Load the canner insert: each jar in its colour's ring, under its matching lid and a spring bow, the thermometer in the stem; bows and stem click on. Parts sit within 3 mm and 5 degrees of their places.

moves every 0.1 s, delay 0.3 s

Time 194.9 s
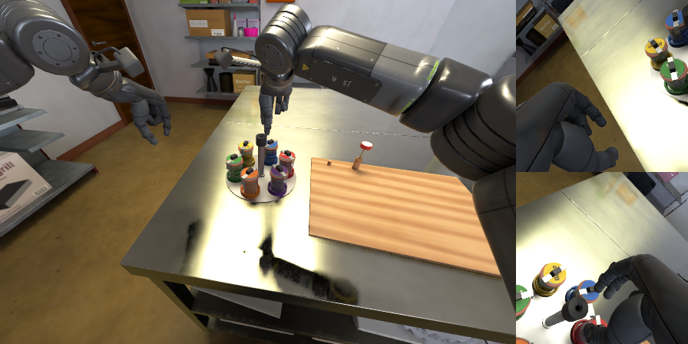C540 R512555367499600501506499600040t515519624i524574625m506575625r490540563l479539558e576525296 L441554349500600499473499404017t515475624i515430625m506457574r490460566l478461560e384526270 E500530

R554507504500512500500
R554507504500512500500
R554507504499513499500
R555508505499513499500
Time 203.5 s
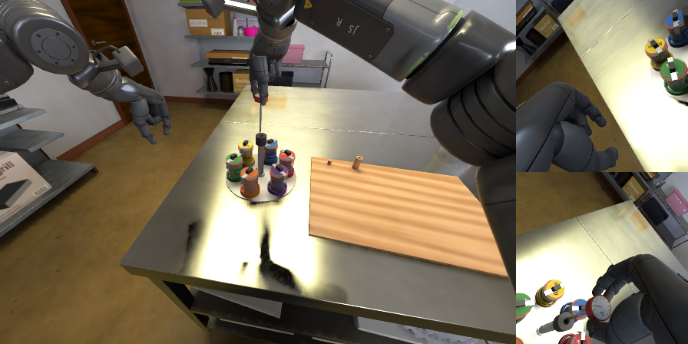C540 R502536366503600505481496598027t514526624i524567625m506568626r490543556l478542551e565517294 L441553349500600499473499404017t515475624i515430625m506457574r490460566l478461560e383526270 E500530

R502503498499500500500
R503507498
R503511499499500500500t502512497m500492497
R502513499
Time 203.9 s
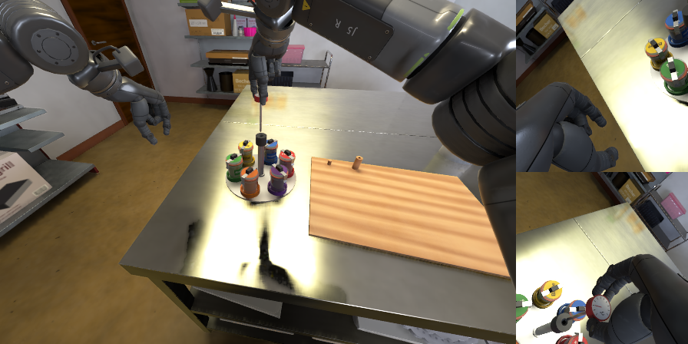C540 R502536366504600506481495598027t514526624i524567625m506568626r490543556l478542551e565517294 L441553349500600499473499404017t515475624i515430625m506457574r490460566l478461560e383526270 E500530

R501516499
R501520499
R501527499
R502533498
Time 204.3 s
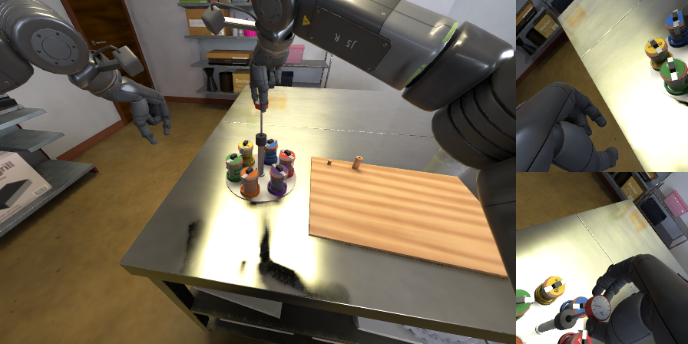C540 R503542366504600505481496598027t515526624i525567625m506568625r490543556l478542551e567519295 L441553349500600499473499404017t515475624i515430625m506457574r490460566l478461560e383526270 E500530

R502531499
R501525499
R500518499
R500514498
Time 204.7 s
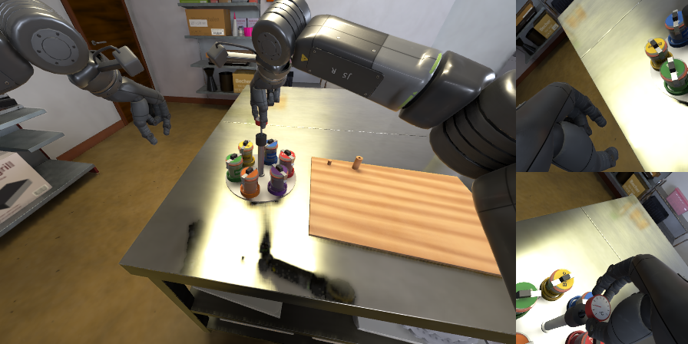C540 R503555366504600505481496598027t515526624i525567625m506568625r490543556l478542551e571525297 L441553349500600499473499404017t515475624i515430625m506457574r490460566l478461560e383526270 E500530

R501507498
hold
Rt501513497
hold
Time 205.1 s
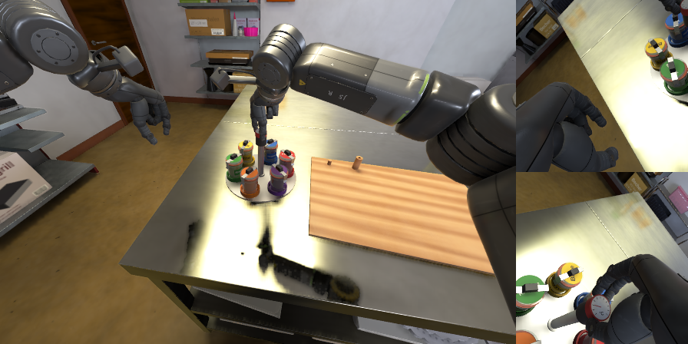C540 R503561365504600505481496598027t515526624i525567625m506568625r490543556l478542551e573527298 L441553349500600499473499404017t515475624i515430625m506457574r490460566l478461560e383526269 E500530

hold
R501500499t501506499i499497500m500496499
R501501499t500499500i500500501m500499500
Ri500501500m500501500
R501500499t500499500i500502500m500502500
R501498499t500498500i500502499m500502500
R501496499t500497500i500503500m500503500
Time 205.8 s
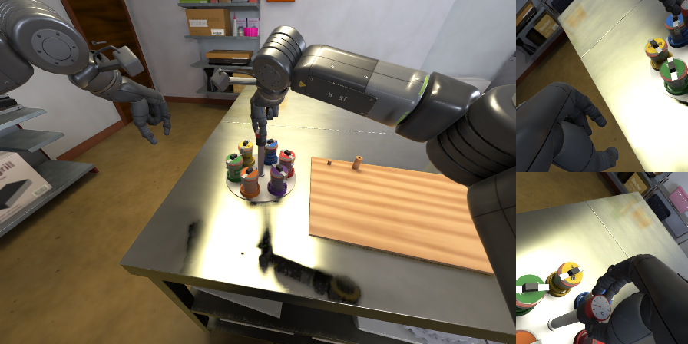C540 R503561366504600505481496598029t516524624i525568626m506569626r490543556l478542551e573528298 L441553349500600499473499404017t515475624i515430625m506457574r490460566l478461560e383526270 E500530

R501489499t500495500i500505500m500505500r500499504l500499502
R503481498l501498505
R511474495500499500500i499503500r500498507l500499504
R522472491
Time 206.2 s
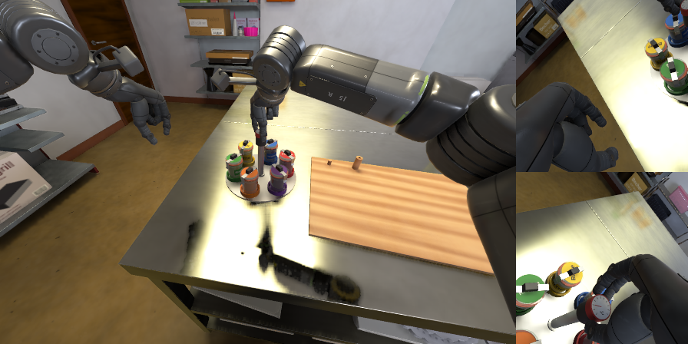C540 R503560366504600505481496598036t515521624i525572625m506573626r490542557l478541552e572527298 L441553349500600499473499404017t515475624i515430625m506457574r490460566l478461560e383526269 E500530

R536476487499499501500r500500503l500500502
R546482484498498502500r500500502
R551488483r500500502l500500502
R551489482498498501500r500500502l500500502
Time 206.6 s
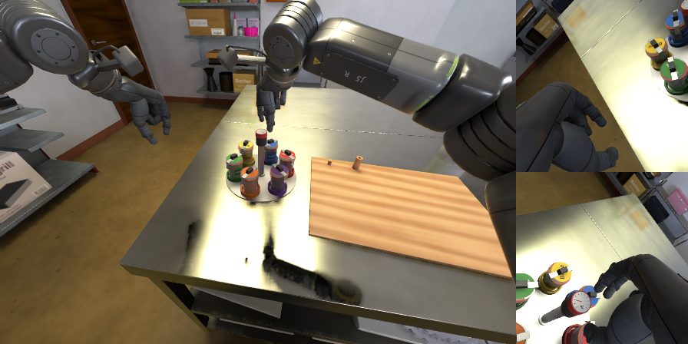C540 R513549362504600504480496598041t515519624i524575625m506575626r490541563l478540557e579523295 L441553349500600499473499404017t515475624i515430625m506457574r490460566l478461560e384526270 E500530

R550488482498498501500r500500502
R550488482498498502500
R549488482
R545490483499498501500l501499501e530503478
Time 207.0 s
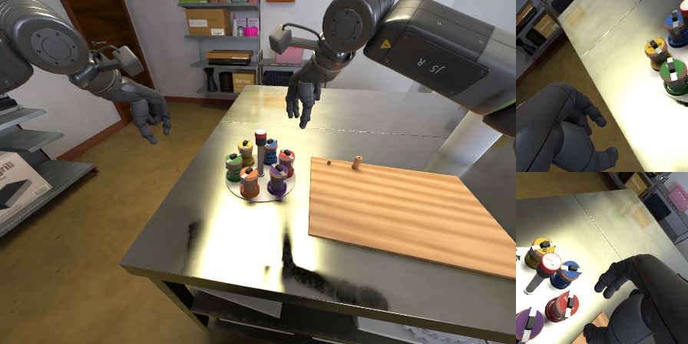C540 R531545356502600503477498597041t515519624i524575625m506575626r490541566l478540559e596525287 L441553349500600499473499404017t515475624i515430625m506457574r490460566l478461560e383526270 E500530

R536491487499498501500
R525494490
R513497495
hold
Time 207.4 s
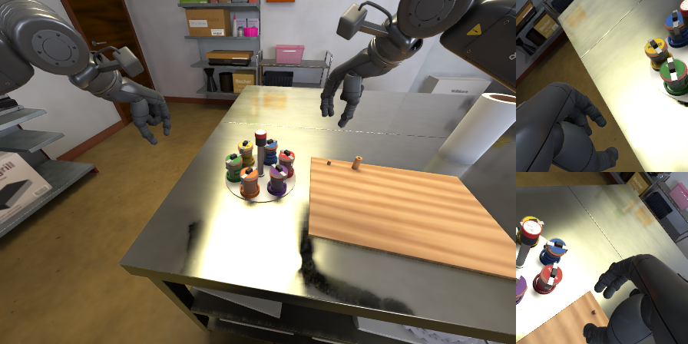C540 R548542350500600501475499597041t515519624i524575625m506575626r490540566l479539560e609527278 L441554349500600500473499404017t515475624i515430625m506457574r490460566l478461560e383526270 E500530

hold
hold
hold
hold
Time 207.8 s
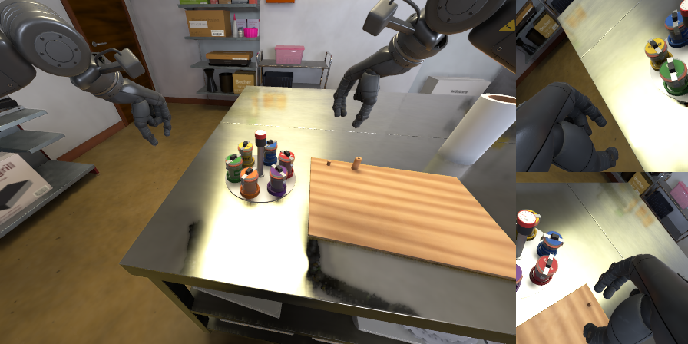C540 R552541349499600501475499597041t515519624i524575625m506575626r490540566l479539560e611528277 L441554349500600499473499404017t515475624i515430625m506457574r490460566l478461560e383526270 E500530

hold
hold
hold
hold
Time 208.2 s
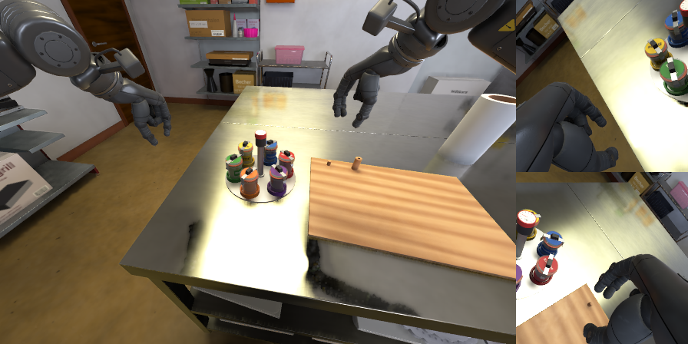C540 R552541349499600501475499597041t515519624i524575625m506575626r490540566l479539560e611527277 L441554349500600499473499404017t515475624i515430625m506457574r490460566l478461560e383526270 E500530

hold
hold
hold
hold
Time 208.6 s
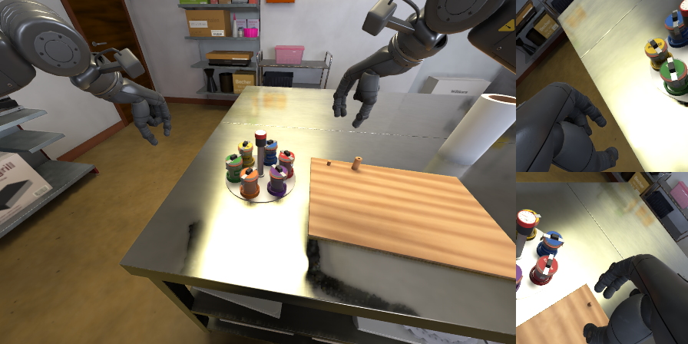C540 R552541349499600501475499597041t515519624i524575625m506575626r490540566l479539560e611527277 L441554349500600499473499404017t515475624i515430625m506457574r490460566l478461560e383526270 E500530

done
